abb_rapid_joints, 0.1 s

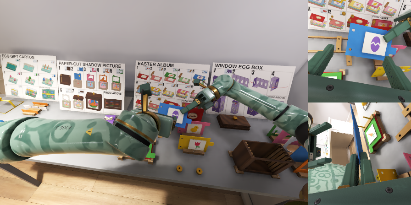R joints 42 67 -30 94 -72 94 -46, 461 -282 171, -2 92 -38, 48 -33 -82, 6. L joints 95 3 -87 118 61 -94 -76, 435 -159 215, 61 -55 -57, -67 -75 0, 90. Torso joints 261. Base. Head -22 39. Camera 178 -33 507, 72 -29 -63, -38 -93 0
T_ROB_R: MoveAbsJ [42.3,66.9,-30.1,94.2,-71.7,94.3,-46.5], vmax, fine, tool0;
T_ROB_R: g_MoveTo 5.9;
T_ROB_L: MoveAbsJ [95.3,3.0,-87.1,117.8,61.0,-94.0,-75.7], vmax, fine, tool0;
T_ROB_L: g_MoveTo 90.2;
Set_torso [261.4];
Set_base [0.0,0.0,0.0];
Set_head [-22.2,39.0];

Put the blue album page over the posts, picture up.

T_ROB_R: MoveAbsJ [39.9,64.4,-29.9,95.7,-67.6,91.2,-38.9], vmax, fine, tool0;
T_ROB_R: g_MoveTo 0.0;
